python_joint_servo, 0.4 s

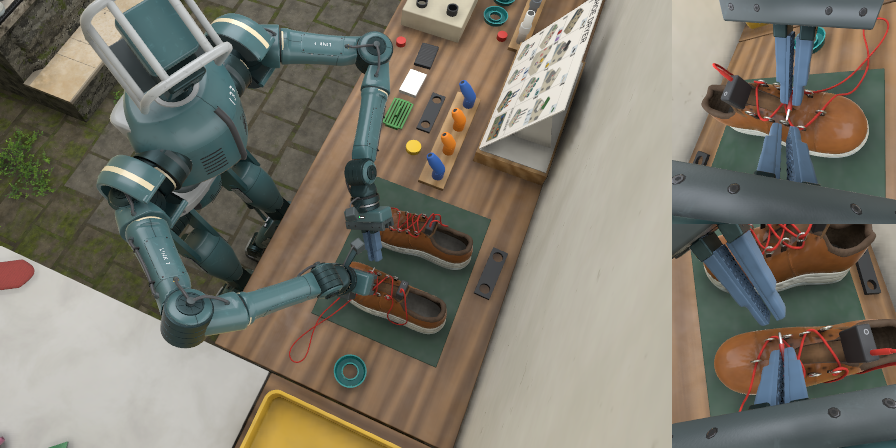R joints 105 38 -126 99 -75 28 -45, 525 -95 112, 28 49 -82, 95 0 32, 4. L joints 84 29 -104 103 -133 33 -1, 518 -38 119, 47 -60 -64, -83 -5 -56, 8. Torso joints 395. Base. Camera 676 -530 1392, -20 38 -90, 90 43 -2
right.servo_j([1.831, 0.661, -2.193, 1.728, -1.308, 0.494, -0.778])
right.gripper.move(0.004)
left.servo_j([1.471, 0.507, -1.810, 1.794, -2.329, 0.568, -0.014])
left.gripper.move(0.008)
torso.move(0.395)
base.move(0.000, 0.000, 0.000)

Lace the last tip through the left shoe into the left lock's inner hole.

right.servo_j([1.883, 0.567, -2.211, 1.702, -1.457, 0.634, -0.626])
right.gripper.move(0.000)
left.servo_j([1.134, 0.583, -1.574, 1.795, -2.782, 0.459, 0.060])
left.gripper.move(0.009)
